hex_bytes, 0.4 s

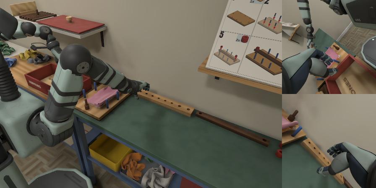R 9 584 827, 19 94 29, 51 -35 79, 56, tips 13 5 105, 17 74 106, 4 74 105, -10 74 102. L -415 498 919, 0 100 -1, -84 0 55, 20, tips 13 -22 105, 17 -56 105, 4 -55 105, -10 -56 102. Base. Camera 694, 1 58 81, 100 -2 0

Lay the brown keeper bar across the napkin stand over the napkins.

81E8007FA8008008004E280080080080080080080080080080080080080081F80380A800800BF8800800800800800800800800800800800800801779802
